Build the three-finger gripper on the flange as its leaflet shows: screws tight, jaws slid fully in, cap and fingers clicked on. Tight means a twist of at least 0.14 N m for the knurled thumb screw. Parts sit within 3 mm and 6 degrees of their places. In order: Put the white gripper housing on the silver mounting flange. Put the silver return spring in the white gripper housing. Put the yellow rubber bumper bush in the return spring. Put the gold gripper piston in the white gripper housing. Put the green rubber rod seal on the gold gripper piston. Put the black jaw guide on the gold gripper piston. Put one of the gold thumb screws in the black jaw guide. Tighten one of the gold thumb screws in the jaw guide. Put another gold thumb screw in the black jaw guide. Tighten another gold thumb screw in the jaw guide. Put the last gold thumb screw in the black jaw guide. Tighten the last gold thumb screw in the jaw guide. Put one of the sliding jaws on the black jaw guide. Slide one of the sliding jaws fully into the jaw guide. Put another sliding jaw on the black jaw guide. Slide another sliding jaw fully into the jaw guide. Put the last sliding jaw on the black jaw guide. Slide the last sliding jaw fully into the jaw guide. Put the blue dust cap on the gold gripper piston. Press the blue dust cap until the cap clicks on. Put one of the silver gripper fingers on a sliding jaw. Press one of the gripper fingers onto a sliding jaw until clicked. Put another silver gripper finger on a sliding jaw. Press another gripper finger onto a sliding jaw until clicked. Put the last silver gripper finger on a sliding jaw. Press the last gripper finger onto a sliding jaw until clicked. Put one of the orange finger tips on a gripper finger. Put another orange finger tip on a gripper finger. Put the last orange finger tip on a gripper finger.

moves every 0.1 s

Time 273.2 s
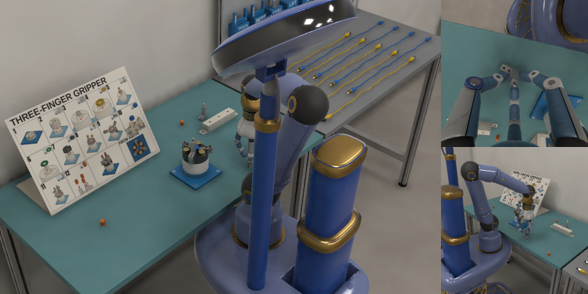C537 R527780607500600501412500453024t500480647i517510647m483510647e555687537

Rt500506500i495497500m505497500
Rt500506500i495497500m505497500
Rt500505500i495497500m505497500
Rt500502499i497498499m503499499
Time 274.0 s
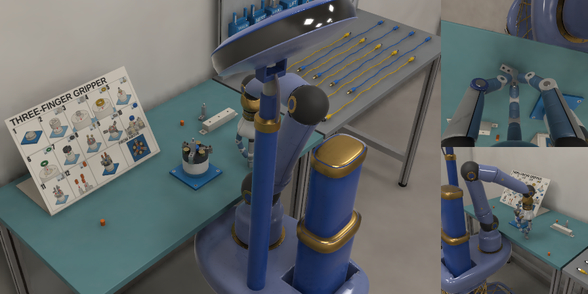C537 R527780607500600501412500453012t500487646i512507647m487507646e555687537

hold
Ri488494494
hold
hold
R500496500
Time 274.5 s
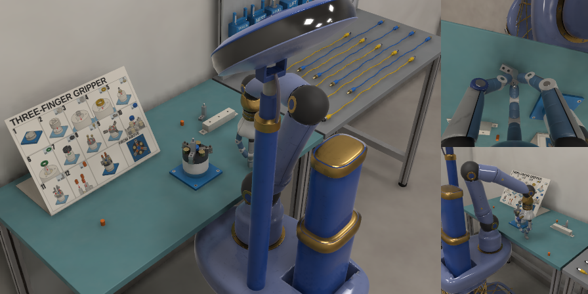C537 R527780607500600501412500453012t500487646i512507647m487507646e555687537

R499491500
R494482499500501500500
R485474498500503500500
R473466496500505500500
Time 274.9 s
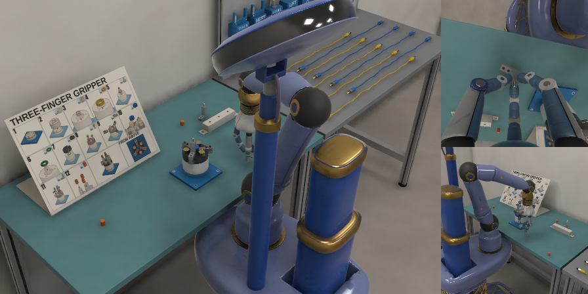C537 R524773607500600501411501455012t500487646i512507647m487507646e557688535

R462461495500506500500
R455461493499506500500
R452464492499507501500
R451468491499507501500
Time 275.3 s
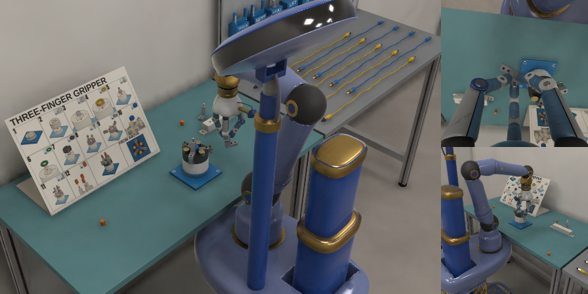C537 R506756604500600502407501464012t500487646i512507647m487507646e553686537

R454475490499507501500
R463488492499506501500i487495493m512495494
R475499495500504501500
R488504498
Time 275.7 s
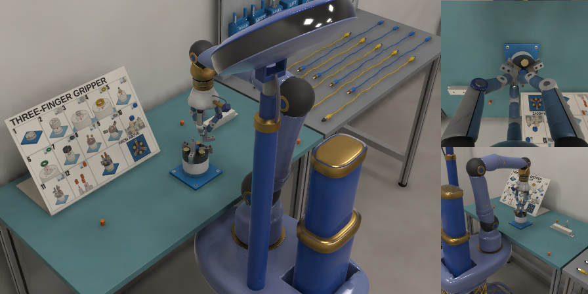C537 R490750600500600501404501472012t500487646i512507647m487507646e547684542

R496504500
R500503500
hold
hold
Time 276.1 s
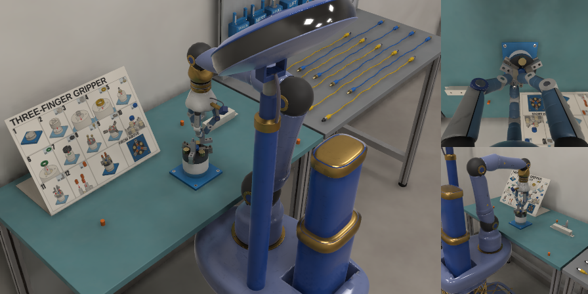C537 R489752600500600501404500472012t500487646i512507647m487507647e547684542

hold
R500504501498500501500
R501509501497500502500
R501511500
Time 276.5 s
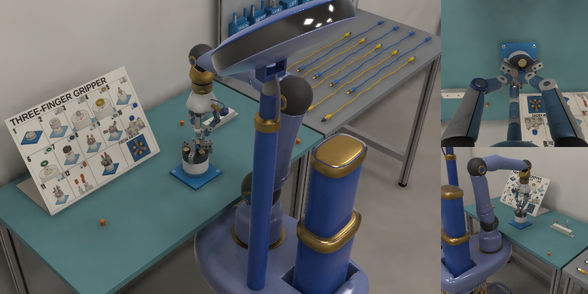C537 R490754600498600499404498473012t500487646i512507647m487507647e546684542

R500509499
R500505500
hold
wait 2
Rt500503499i493497497m507498497
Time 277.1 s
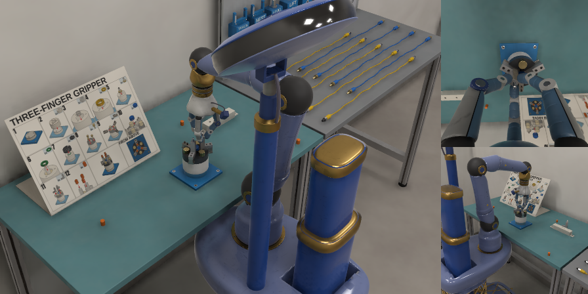C537 R490756600498600499404498473012t500487646i512507647m487507647e546684542

Rt500499500i499500500m501500500
Ri501500500m499500500
Rt500499500i501501500m499501500
Rt500498499i502501499m498501499
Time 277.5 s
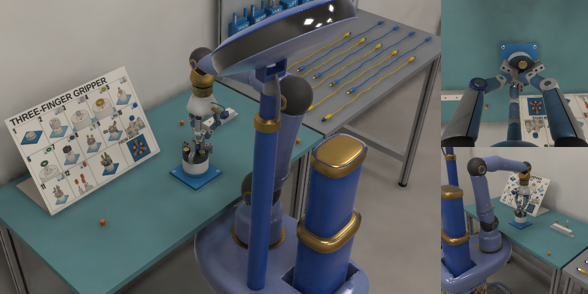C537 R490756600498600499404498473016t500485646i514508647m485508647e546684542

Rt500497499i502502499m498501499
Rt500498500m498501500
Ri502501500
R500503500t500499501
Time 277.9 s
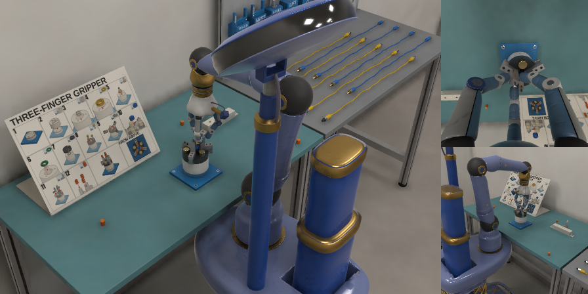C537 R490756600498600499404498473021t500483646i516509647m484509647e546684542

R499507500501501499500
R499510500501502499500t500499500
R499511499501502499500t500499500
R500511499501501499500
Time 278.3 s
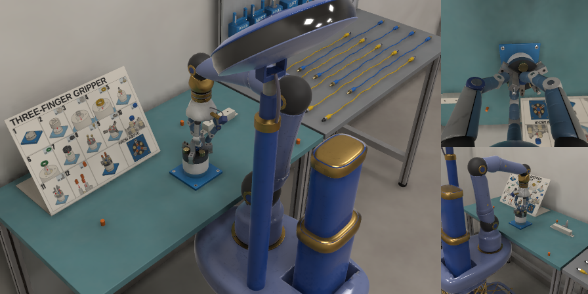C537 R489761600499600500403499475022t500481646i517509647m484509647e546684543

R500510500
R500508501
R500509500
R499510500t500498501
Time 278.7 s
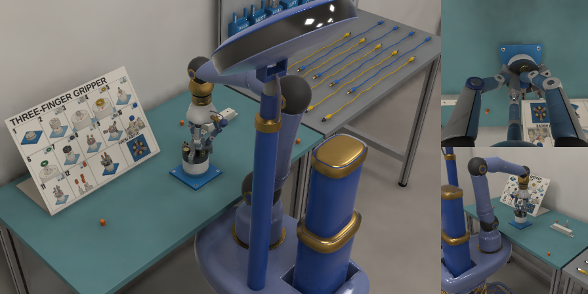C537 R490763600500600501403500475020t500483645i517509647m484509647e545684543

R499511500t500497502
R498511500t500496503
Rt500495504
Rm500501500
Rt500494505
Rt500493505
R498507500t500493506
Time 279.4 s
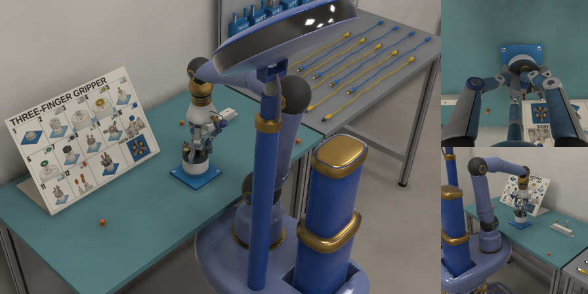C537 R490763600501600501403501475020t500484644i517509647m484510647e545684543

R498501500t500492506
R499497500t500491505
R500494500
R501493500
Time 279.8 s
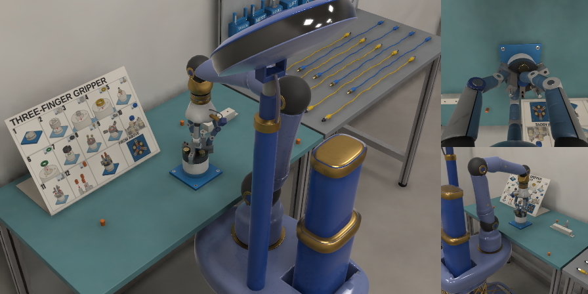C537 R489761600500600501403500475025t500477650i517509647m484510647e546684543

Rt500502498
Rt500505497
Rt500511497i498499500m502498500
Ri496498500m504497500
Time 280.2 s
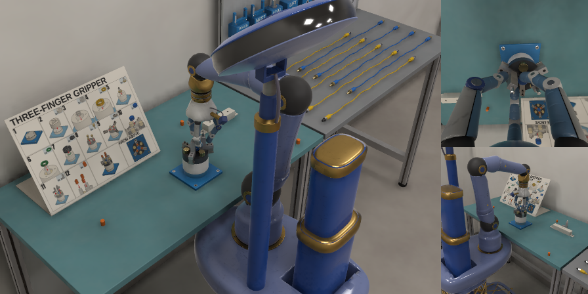C537 R490760600500600501403500475022t500481647i516509647m484510647e546684543

Rt500507499i496498500m504497500
Rt500499500i496498500m505497500
Rm500500499
Rt500509496i490494495m510494494
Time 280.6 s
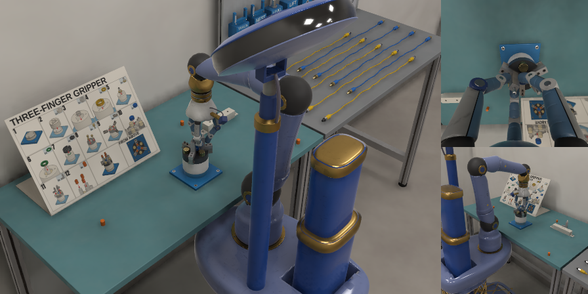C537 R490760600500600500403500475015t500484647i513507647m486508647e546684543

Rt500518491i481489487m520489487
Rt500520489i478488484m523487484
Rt500514492i482490488m519490488
Rt500513493
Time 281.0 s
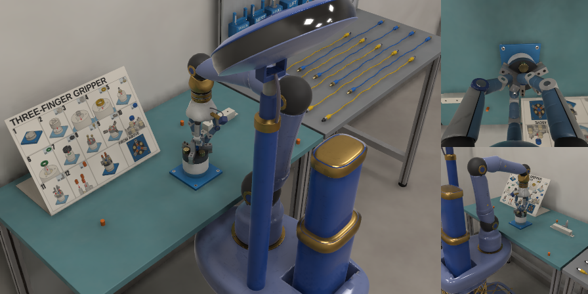C537 R490760600500600500403500475010t500488646i512506646m487507646e546684543

R500499501
R500498501i482491489
R500497500
R500496500t500515492i480490487m522489487
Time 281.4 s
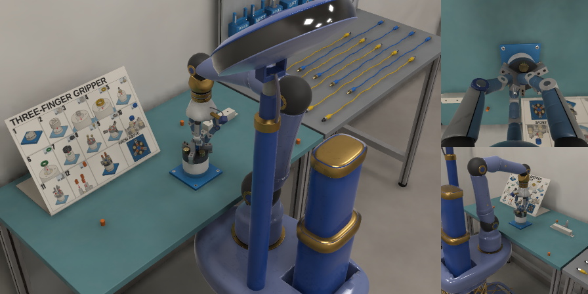C537 R490760600500600500403500475011t500488646i512506646m488507646e546684543

R500495500t500517490i477488484m524488484
Rt500519489i475487482m526486482
Rm526486481
hold
hold
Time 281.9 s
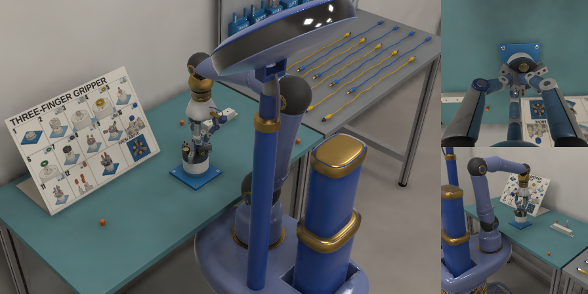C537 R489759600500600500403500475010t500489645i512506646m488507646e546684543

R500499500
R500500500t500514492i480490487m521489486
Rt500505498i493497497m507496497
Rt500499500i500501500m499500500
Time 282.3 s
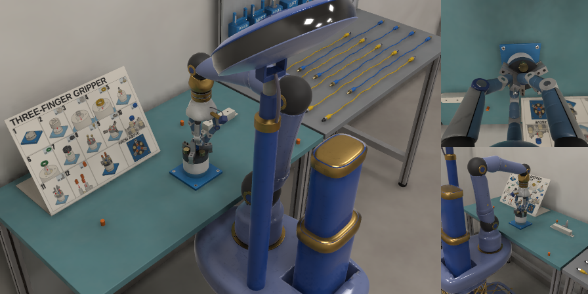C537 R490760600500600500403500475011t500488646i513506646m487507647e546684543

R500499500i501501500m499501500
Rt500499499i501501499m499501499
Rt500499499i501501499m499501499
Rt500497499i502502499m498502499
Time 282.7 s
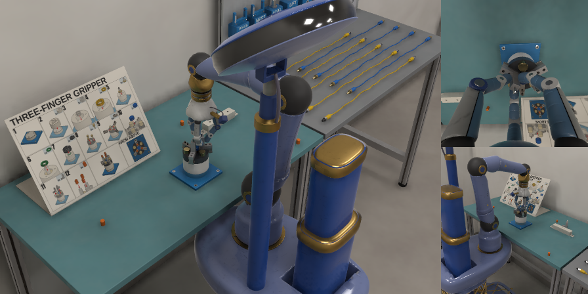C537 R490760600500600501403500475016t500486646i515507646m485508646e546684543

Rt500498500i502502500m498502500
Ri501501500m499501500
Rt500498501
Rt500498501i500500501m500500501
Rt500498501
Rt500498500
R500499500i500501500
R500491500t500499500
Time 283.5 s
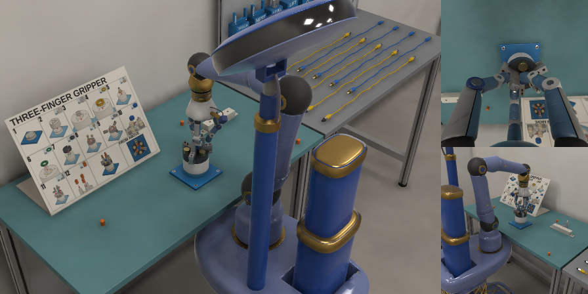C537 R490759600500600500403500475021t500481646i516509647m484510647e546684543

R500482500
R500473500
R500470502t500497500i503501500m497501500
R500478513500501500500
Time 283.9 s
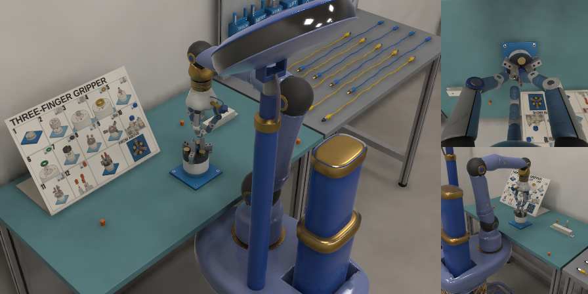C537 R490749600499600501403500475023t500480646i516510647m483510647e547684542

R500490527500502500500
R500502544500503500500m499501500
R500510557500504500500
R500514563500504500500
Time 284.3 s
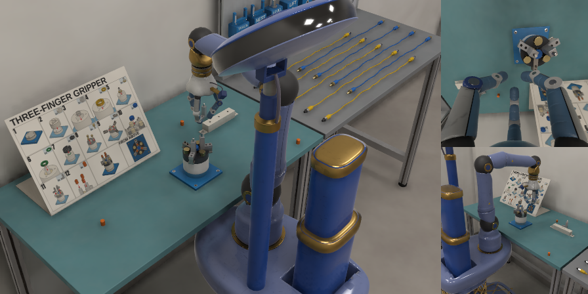C537 R489748618499600500402499479028t500478646i519511647m481511647e536683551

R500516563501504500500
R500518563502504500500
R500520563502504500500
R500521562501504500500
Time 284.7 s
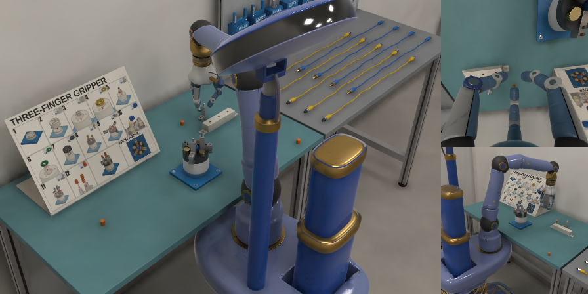C537 R489756645500600500401500485028t500478646i519511647m481511647e520685570

R501522561501504500500
R500525561502504500500
R500526556502504500500
R500524543501503500500
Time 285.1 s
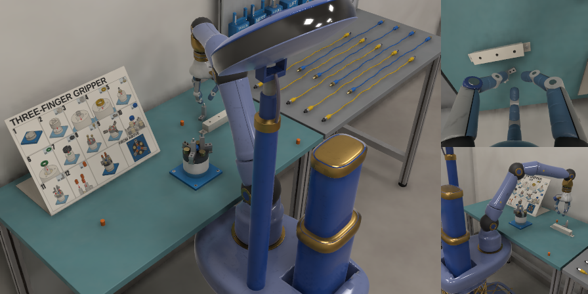C537 R489766670501600499400501491028t500478646i519511647m481511647e509696592

R500520529501502501500
R500513514502501501500
R500506504
R500502500
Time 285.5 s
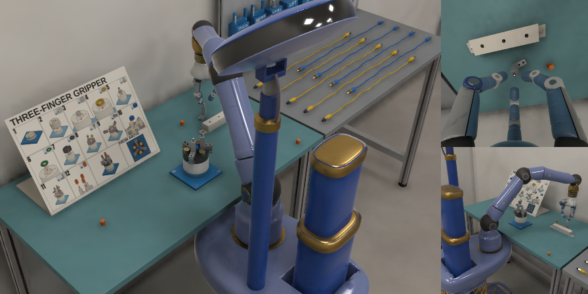C537 R489772678500600500400500493028t500478646i519511647m481511647e507701599

hold
hold
hold
R499507500
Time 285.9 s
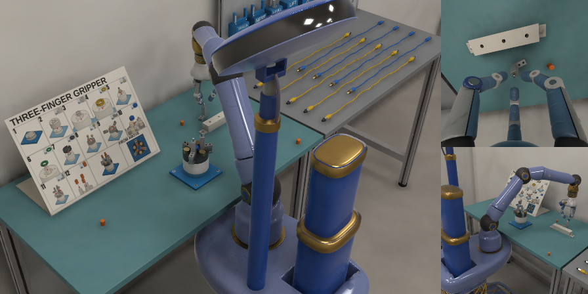C537 R489772678500600501400500493028t500478646i519511647m481511647e507701599

R499514500500501500500
R500515499
R500512499
R500510500
